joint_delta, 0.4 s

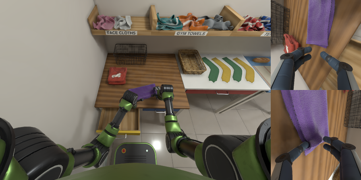R joints 1 7 89 4 -90 -14, 614 -192 810, 69 19 -69, 68 13 72, 39, tips 0 -29 145, 12 27 147, -12 27 147. L joints -30 0 107 2 -101 41, 512 27 868, 68 5 -73, -71 -19 -68, 23, tips 0 21 145, 12 -19 146, -12 -19 146. Torso joints 647. Base. Head 0 57. Camera 103 -1 1639, 54 0 -84, 0 -100 0

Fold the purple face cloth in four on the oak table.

R501500494500506499484t500509500i500491500m500491500 L500500500500500500499t500501500i500499500m500500500 E500500
